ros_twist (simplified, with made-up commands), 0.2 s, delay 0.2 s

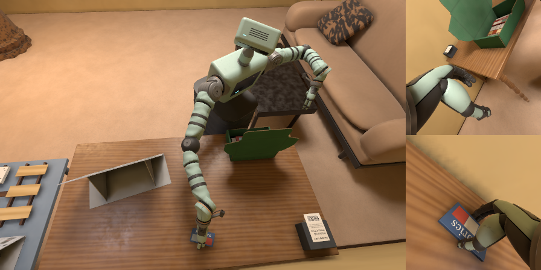R 603 -648 778, 0 0 -100, 66 -75 0, 51, tips 12 9 105, 17 73 105, 3 73 105. L 399 275 918, 0 -1 -100, -58 82 0, 58, tips 13 -4 104, 18 -75 106, 4 -75 105. Base. Camera 651 -704 1769, -43 33 -84, 59 80 2

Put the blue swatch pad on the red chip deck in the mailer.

right_twist: {linear: {x: 0.001, y: -0.002, z: 0.159}, angular: {x: 0.00, y: 0.00, z: 0.00}}
right_gripper: {position: 0.037}
right_thumb: {thumb_x: 0.000, thumb_y: 0.000, thumb_z: 0.000}
right_index: {index_x: 0.000, index_y: 0.000, index_z: 0.000}
right_middle: {middle_x: 0.000, middle_y: 0.000, middle_z: 0.000}
left_twist: {linear: {x: 0.002, y: -0.003, z: 0.000}, angular: {x: 0.00, y: 0.00, z: 0.00}}
left_gripper: {position: 0.058}
left_thumb: {thumb_x: 0.000, thumb_y: 0.000, thumb_z: 0.000}
left_index: {index_x: 0.000, index_y: 0.000, index_z: 0.000}
left_middle: {middle_x: 0.000, middle_y: 0.000, middle_z: 0.000}
cmd_vel: {linear: {x: 0.000, y: 0.000}, angular: {z: 0.00}}
